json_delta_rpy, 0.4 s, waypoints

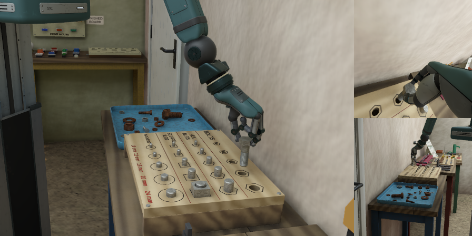R 702 -17 169, 6 19 -98, 95 -32 0, 14, tips 15 26 124, 15 66 125, 7 45 63. Base. Camera 817 -826 486, -32 89 -32, 93 36 5

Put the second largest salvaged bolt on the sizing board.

{"arm": {"position": {"x": -0.9, "y": 1.1, "z": -26.2}, "rotation": {"roll": -3.4, "pitch": 0.6, "yaw": 4.7}, "grip": 0.00, "thumb": {"thumb_x": 0.7, "thumb_y": 13.5, "thumb_z": -3.6}, "index": {"index_x": 1.8, "index_y": -12.7, "index_z": -3.8}, "middle": {"middle_x": 0.0, "middle_y": 0.1, "middle_z": 0.0}}, "base": {"forward": 0.2, "left": 0.0, "turn_left": 0.0}}
